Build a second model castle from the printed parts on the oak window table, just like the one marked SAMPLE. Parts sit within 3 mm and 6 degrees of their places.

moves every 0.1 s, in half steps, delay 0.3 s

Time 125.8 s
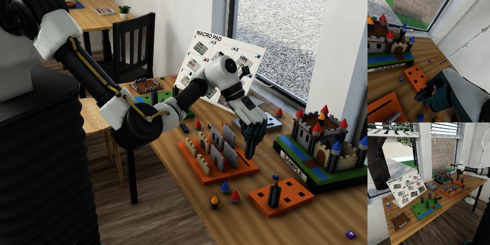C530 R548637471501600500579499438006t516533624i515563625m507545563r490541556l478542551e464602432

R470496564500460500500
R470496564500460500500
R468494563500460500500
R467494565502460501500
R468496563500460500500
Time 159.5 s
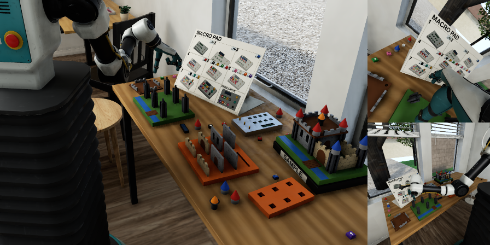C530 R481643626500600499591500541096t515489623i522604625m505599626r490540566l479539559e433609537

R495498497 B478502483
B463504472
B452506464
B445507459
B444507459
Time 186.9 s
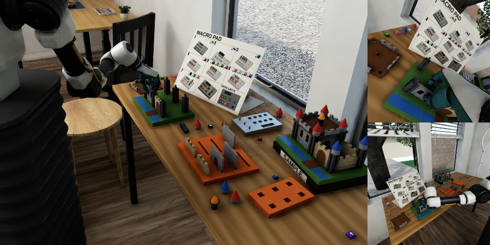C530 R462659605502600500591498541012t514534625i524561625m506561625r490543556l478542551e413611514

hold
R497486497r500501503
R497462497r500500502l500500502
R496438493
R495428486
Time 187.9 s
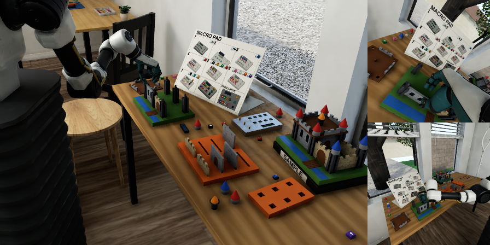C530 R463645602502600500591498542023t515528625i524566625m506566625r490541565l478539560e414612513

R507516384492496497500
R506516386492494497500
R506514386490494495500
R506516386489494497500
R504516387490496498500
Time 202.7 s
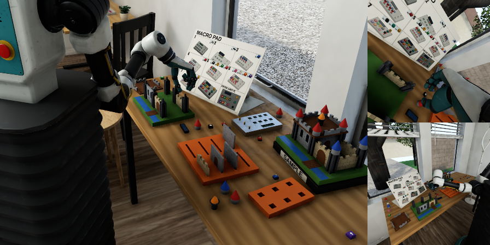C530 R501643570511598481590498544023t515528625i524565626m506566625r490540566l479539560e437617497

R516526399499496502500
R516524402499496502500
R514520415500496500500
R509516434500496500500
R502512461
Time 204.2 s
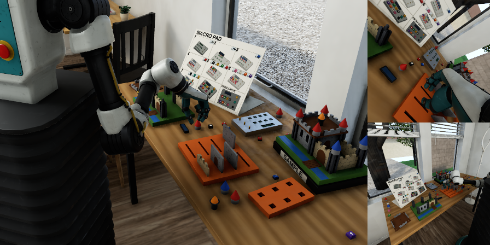C530 R511652525510598481587501549023t515528625i524565626m506566625r490540566l479539560e452621446

B468493467
R495506518 B481496480
hold
hold
hold
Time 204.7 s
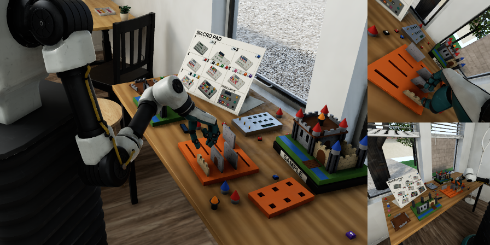C530 R515652484507598481593500536023t515528625i524565626m506566625r490540566l479539560e446622417

hold
hold
hold
hold
hold
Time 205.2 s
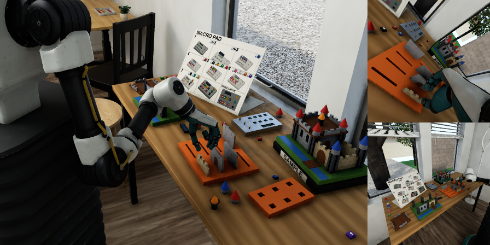C530 R515653484507598480594501535023t515528625i524565626m506566625r490540566l479539560e445622416

hold
hold
R496508500
R495516502501500498500
R494516504
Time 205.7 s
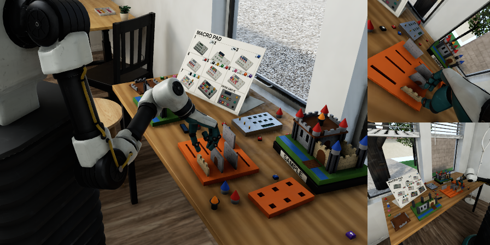C530 R515652483507598480594501535023t515528625i524565626m506566625r490540566l479539560e445622415

hold
R495502502500500500500
R495502502
hold
R494512504
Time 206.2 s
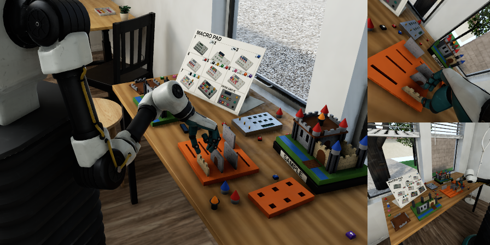C530 R515655483507598480594500534023t515528625i524565626m506566625r490540566l479539560e444622416

R494528504
R494540504502498501500
R494546504
R495544502
R493540501
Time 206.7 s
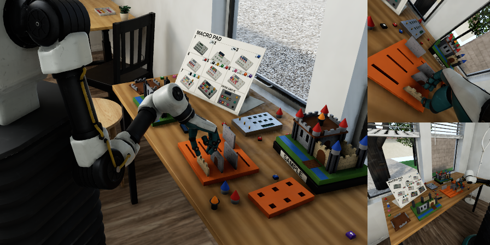C530 R515658484507598480594500534023t515528625i524565626m506566625r490540566l479539560e443622416

R496530500
R496526500
R495520502
hold
Rm501501501
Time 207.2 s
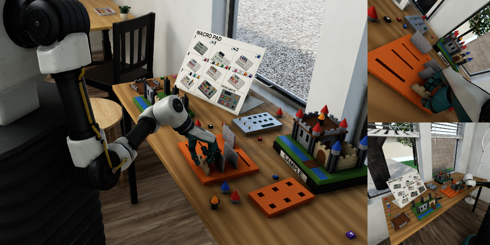C530 R515666484507598481594500535022t515528625i524565626m506564625r490540566l479539560e441622416

hold
R496500500m501502500
Rt500506500i500494500m500495500
Rm500494500
Rt500506500i500494500
Rt500506500i500494500m500494500
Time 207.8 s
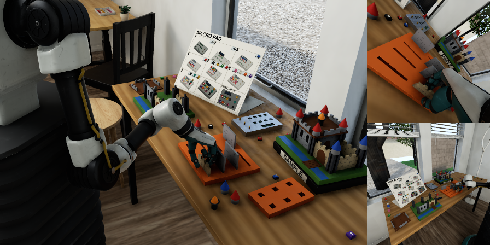C530 R515669484507598481594500535022t515528625i524565626m507565626r490540566l479539560e441623416

Rt500506500i500494500m500494500
Rt500506499i500493499m500494499
R495498502t500506499i500499499m500499499
R493478501t500504498i499496498m499496498
R492452503t501508497i498494498m499494497r500501498l500500498
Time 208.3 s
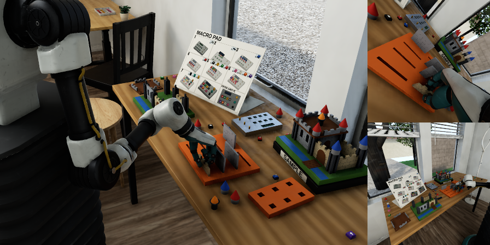C530 R515669484507598481594500535005t515537625i524557626m507557626r490540566l479539560e441622416

R492434512t501512496i498492498m499492497r500500497
R489432526498498499500t501513496r500500497l501500497
R486448536498486499500r500500497
R483468541500474500500r500500497l501501498
R481480551500466500500r500500497l500500498
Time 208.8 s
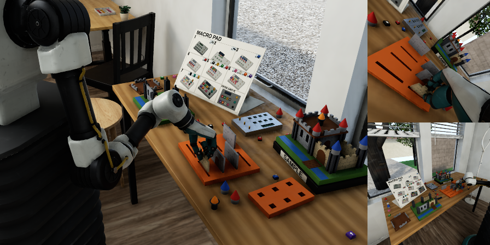C530 R515660484507598481594500535002t515538624i524555626m506555626r490540564l479539558e442622417

R478486561500462500500
R473488569500460500500r500500497l500500498
R473488574500460500500
R473488578502460501500r500501498l500501498
R473488578503460499500
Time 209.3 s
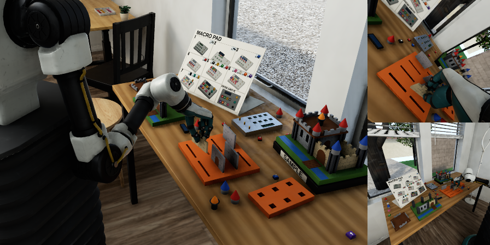C530 R512651496511598482584500554001t515538625i524555626m506555626r490540560l479539555e440624426

R472488576503460499500
R472486576501460498500r499501499l500501499
R473486574500460500500
R473488574500460500500
R475488575502460501500m500494497r500501499l500501499
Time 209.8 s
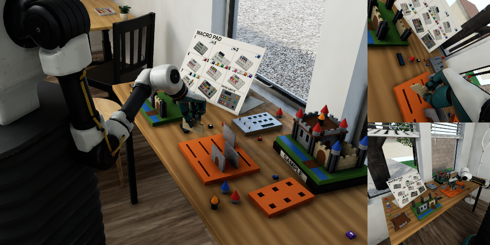C530 R506647515516598488560500580001t515538625i524555626m506555626r491541558l479540552e437624440

R474486577502460501500
R474486577502460501500
R473486574500460500500
R473486574500460500500
R473486574503460499500
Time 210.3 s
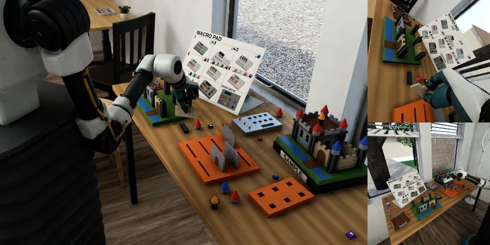C530 R501644535519598494529500596001t515538625i524555626m507555626r490542556l478542551e437621454

R474488572503460499500
R474488572500460500500
R475486575500460500500
R475486575502460501500
R477488562502462501500
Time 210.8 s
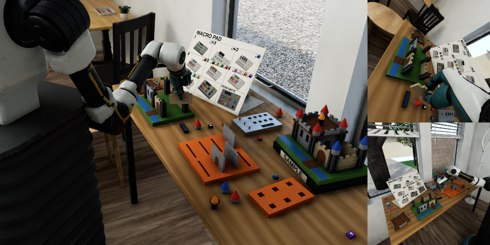C530 R496640554520598501494500600001t515538625i524555626m507555626r490542556l478542551e440615468

R480494548503466499500
R485514533501478498500
R488528523500490500500
R489524512
R492510503
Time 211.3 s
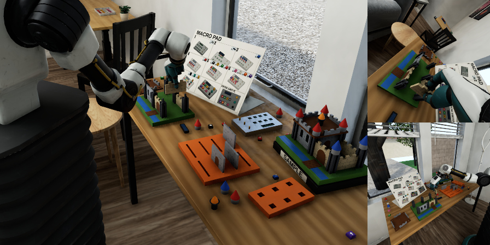C530 R491637572519598508462500592001t515538625i524555626m507555626r490542556l478542551e446604482

hold
hold
R494500499
R493502501
R493508501502500501500
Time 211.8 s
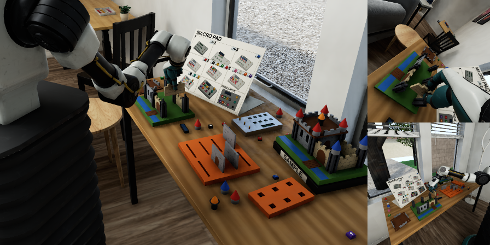C530 R490642575518598508458500591001t515538625i524555626m507555626r490542556l478542551e446603484

R491512500
R492518498
R494516499
R494516499
R495514497
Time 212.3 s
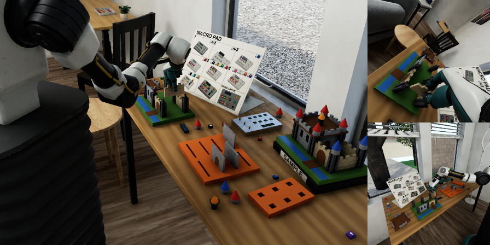C530 R490643575517598509458499591001t515538625i524555626m507555626r490542556l478542551e446603484

R495512497
R495512497
R494512499
R494512499
R494512499
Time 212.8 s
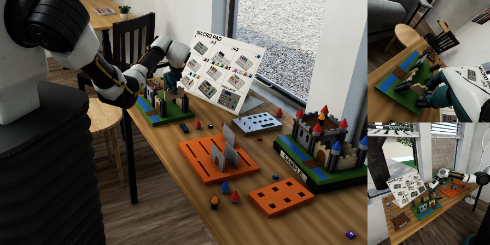C530 R490647575517598509458499591001t515538625i524555626m507555626r490542556l478542551e446603483

R495512497
hold
hold
hold
R492516498
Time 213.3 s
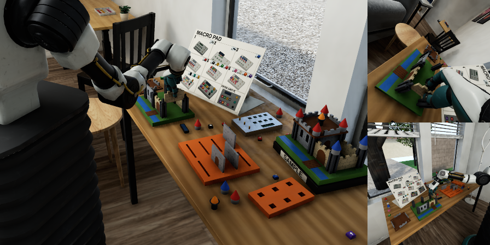C530 R490650575517598509458499591001t515538625i524555626m507555626r490542556l478542551e446603483

R493532496501500498500
R491546495
R493550496
R493546496
R493536496
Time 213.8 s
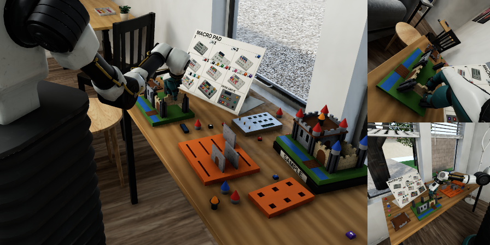C530 R490654575518598510458499591001t515538625i524555626m507555626r490542556l478542551e446604483

R493524496
R493518496
R493508496
hold
hold
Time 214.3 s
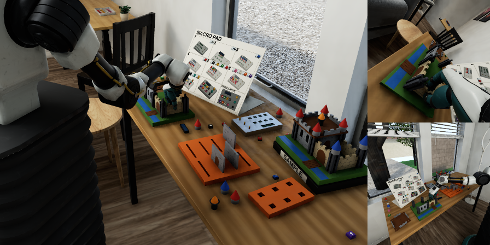C530 R489664575518598510458499591001t515538625i524555626m507555626r490542556l478542551e447603483

hold
hold
R494498495
hold
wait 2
Rt501506498i499497499m500497499
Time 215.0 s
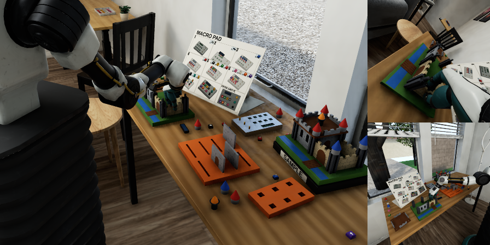C530 R489665575518598510458499591001t515538625i524555626m507555626r490542556l478542551e447603483

Rt500499500i500499500m500499500
Rt500498500i500502500m500502500
Rt500496500i500504500m500504500
Rt500491499i500511499m500511499r500499502l500499501
Ri500510499r500497503l501498505
Rt500495500r500499506l500499503
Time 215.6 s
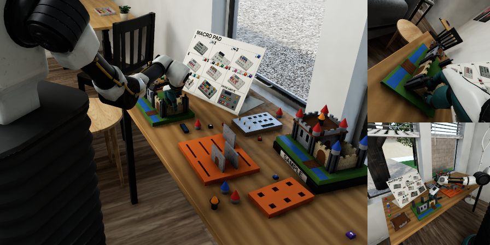C530 R489665575518598510458499591004t515536625i524555626m507556626r490542556l478542551e447604483

Ri500502500m499501500r500499504l501498505
R493486496r500500503l501499504
R495462497r500500502
R497444492500502500500r500500502l500500502
R505440482500504500500r500500502
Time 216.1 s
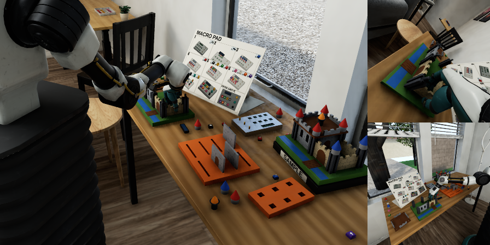C530 R489665575518598510458499591023t515528624i524566625m507566625r490540561l478540555e447604483

R512454468499514502500r500500502l500500501
R523474456500526504500r500500502
R527494442500536504500
R534498434502538505500
R536498431502538505500
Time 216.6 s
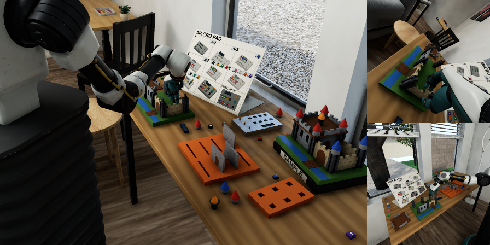C530 R492653572518598509463498593023t515528624i524566625m506565625r490540565l478539559e446606479

R537498432500538504500
R536498431500538504500
R536498431501540503500
R536498431503540504500
R535498432502538505500
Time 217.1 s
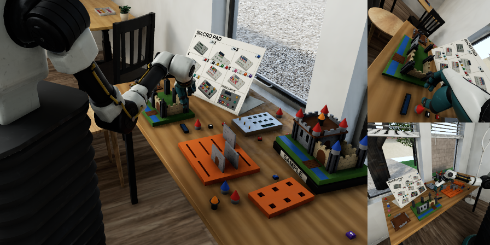C530 R501651555515599505496496600023t515528624i524566625m506565625r490540566l479539559e447615465

R537500433500538504500
R537500432500538504500
R536500431500538504500
R536498431500538504500
R535498432502538505500
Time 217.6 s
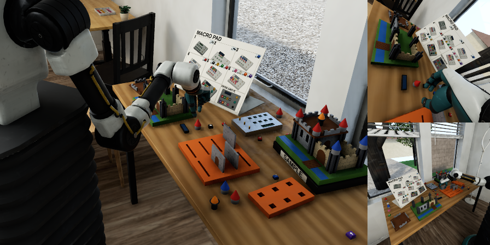C530 R512650538512599502531495595023t515528624i524566625m506565625r490540566l479539559e450619450

R535498432502540505500
R535498432500540504500
R537498432500538504500
R537498432500538504500
R536498431502538505500
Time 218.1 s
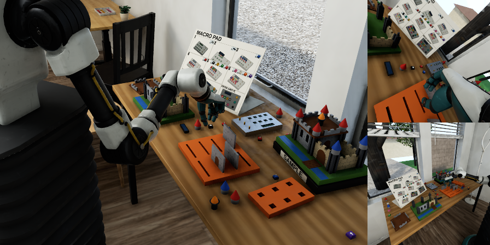C530 R522650520506600500562496578023t515528624i524566625m506565625r490540566l479539559e457620435

R535498432500538504500
R535500432500538504500
R529498443501532503500
R523498456501526503500
R512500472499516502500
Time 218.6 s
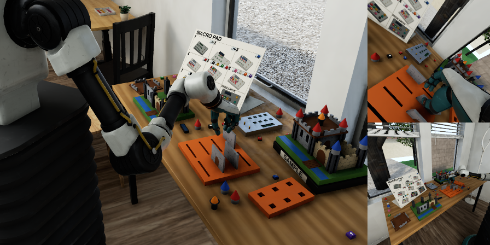C530 R533649502502600500585499553023t515528624i524566625m506565625r490540566l479539559e466615420

hold
hold
hold
R496516503501498498500
R495534504501496498500
